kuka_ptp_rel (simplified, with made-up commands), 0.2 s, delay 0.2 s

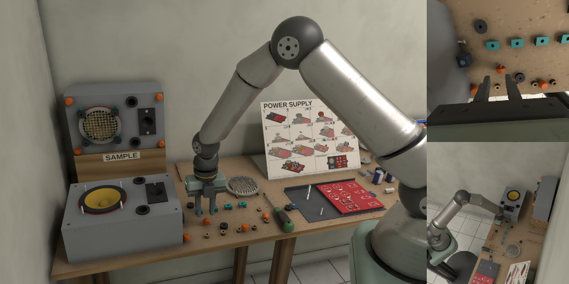R joints 11 46 -5 104 10 33 34, 530 -120 57, -3 4 -100, -83 -55 0, 29. Torso joints 566. Base. Camera 295 597 670, 26 -85 -45, -95 -31 4

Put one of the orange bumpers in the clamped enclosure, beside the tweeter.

PTP_REL {A1 -2.09, A2 0.32, A3 -1.55, A4 1.21, A5 -0.62, A6 -3.01, A7 1.57}
GRIP(28.8)
